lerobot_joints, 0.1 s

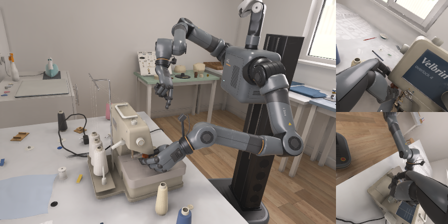R joints 114 33 -92 96 116 -49 -44, 516 144 1000, 41 -12 -91, -42 86 -30, 0, tips 35 77 95, 30 110 121, 6 40 65, -13 38 60. L joints -12 36 5 116 23 -46 100, 572 407 862, 68 -55 -49, -50 -83 23, 7, tips 17 -28 123, 25 -59 124, 6 -45 63, -14 -43 56. Torso joints 595. Base. Camera 605 1051 1312, -14 -91 -38, -99 12 6
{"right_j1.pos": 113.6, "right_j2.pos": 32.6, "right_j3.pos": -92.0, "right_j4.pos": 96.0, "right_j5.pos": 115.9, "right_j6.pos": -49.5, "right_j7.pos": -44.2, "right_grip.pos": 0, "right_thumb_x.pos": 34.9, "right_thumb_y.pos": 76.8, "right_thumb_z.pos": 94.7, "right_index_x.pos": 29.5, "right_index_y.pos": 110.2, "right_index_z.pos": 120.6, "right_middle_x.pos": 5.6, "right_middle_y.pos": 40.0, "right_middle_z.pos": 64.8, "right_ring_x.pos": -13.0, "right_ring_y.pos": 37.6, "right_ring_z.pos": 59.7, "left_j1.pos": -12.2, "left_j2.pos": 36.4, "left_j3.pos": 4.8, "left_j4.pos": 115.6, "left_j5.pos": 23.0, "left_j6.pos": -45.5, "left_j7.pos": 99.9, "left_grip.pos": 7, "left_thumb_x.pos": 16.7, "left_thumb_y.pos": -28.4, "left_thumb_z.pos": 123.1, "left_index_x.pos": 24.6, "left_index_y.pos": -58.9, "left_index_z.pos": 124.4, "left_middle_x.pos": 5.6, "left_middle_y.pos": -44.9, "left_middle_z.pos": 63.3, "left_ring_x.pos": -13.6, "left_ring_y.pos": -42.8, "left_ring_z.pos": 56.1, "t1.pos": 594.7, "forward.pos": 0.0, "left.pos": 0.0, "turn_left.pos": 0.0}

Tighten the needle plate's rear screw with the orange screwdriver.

{"right_j1.pos": 113.5, "right_j2.pos": 32.5, "right_j3.pos": -92.0, "right_j4.pos": 95.9, "right_j5.pos": 116.0, "right_j6.pos": -49.5, "right_j7.pos": -44.3, "right_grip.pos": 0, "right_thumb_x.pos": 34.9, "right_thumb_y.pos": 76.7, "right_thumb_z.pos": 94.3, "right_index_x.pos": 29.4, "right_index_y.pos": 109.5, "right_index_z.pos": 120.3, "right_middle_x.pos": 5.6, "right_middle_y.pos": 40.0, "right_middle_z.pos": 64.7, "right_ring_x.pos": -12.8, "right_ring_y.pos": 37.7, "right_ring_z.pos": 59.6, "left_j1.pos": -12.0, "left_j2.pos": 34.7, "left_j3.pos": 4.5, "left_j4.pos": 115.9, "left_j5.pos": 20.1, "left_j6.pos": -46.4, "left_j7.pos": 101.3, "left_grip.pos": 0, "left_thumb_x.pos": 21.0, "left_thumb_y.pos": -52.8, "left_thumb_z.pos": 114.9, "left_index_x.pos": 22.6, "left_index_y.pos": -35.9, "left_index_z.pos": 113.4, "left_middle_x.pos": 5.6, "left_middle_y.pos": -44.9, "left_middle_z.pos": 63.2, "left_ring_x.pos": -13.4, "left_ring_y.pos": -42.6, "left_ring_z.pos": 56.4, "t1.pos": 594.6, "forward.pos": 0.0, "left.pos": 0.0, "turn_left.pos": 0.0}
